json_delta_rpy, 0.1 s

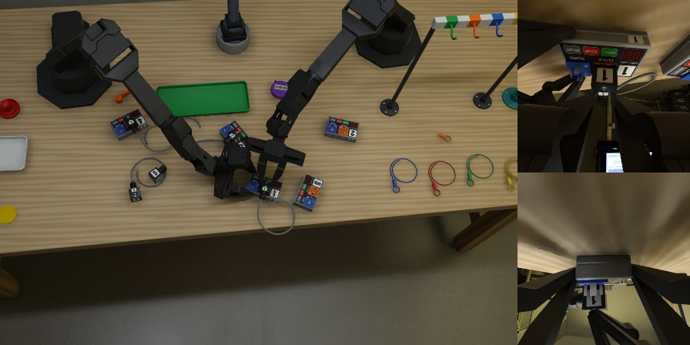R 474 -28 21, 28 74 -61, -94 35 0, 56. L 499 0 71, 62 -32 -71, 46 89 0, 16. Camera 1023 -213 1412, -38 14 -92, 19 98 7

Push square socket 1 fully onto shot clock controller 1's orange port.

{"right": {"grip": 0.78}, "left": {"position": {"x": -2.4, "y": 6.1, "z": 8.8}, "rotation": {"roll": 0.2, "pitch": 0.1, "yaw": -0.5}, "grip": 0.38}}
